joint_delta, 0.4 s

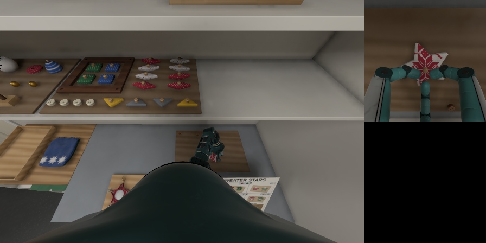R joints 23 23 55 -40 -84 -77, 422 -224 49, 0 0 -100, 50 87 0, 21, tips 0 -19 136, 16 9 136, -16 9 136. Torso joints 839. Base. Camera 102 0 922, 56 0 -83, 1 -100 0

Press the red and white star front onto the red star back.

R501531389492561551501t500500500i500500500m500500500 B500500500
